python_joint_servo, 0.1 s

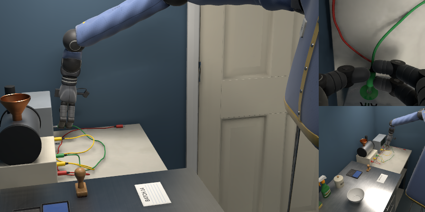R joints 90 50 -123 58 -50 17 -3, 911 -671 48, 17 6 -98, -31 95 0, 3, tips 0 -14 159, 15 10 158, -15 13 161. Torso joints 846. Base. Camera 486 1128 710, 2 -95 -31, -100 -2 -1
arm.servo_j([1.568, 0.872, -2.149, 1.009, -0.873, 0.303, -0.048])
arm.gripper.move(0.003)
arm.move_thumb(0.000, -0.014, 0.159)
arm.move_index(0.015, 0.010, 0.158)
arm.move_middle(-0.015, 0.013, 0.161)
torso.move(0.846)
base.move(0.000, 0.000, 0.000)

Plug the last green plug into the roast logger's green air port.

arm.servo_j([1.565, 0.864, -2.148, 0.998, -0.873, 0.307, -0.050])
arm.gripper.move(0.000)
arm.move_thumb(0.000, 0.006, 0.144)
arm.move_index(0.015, -0.004, 0.150)
arm.move_middle(-0.015, -0.006, 0.150)
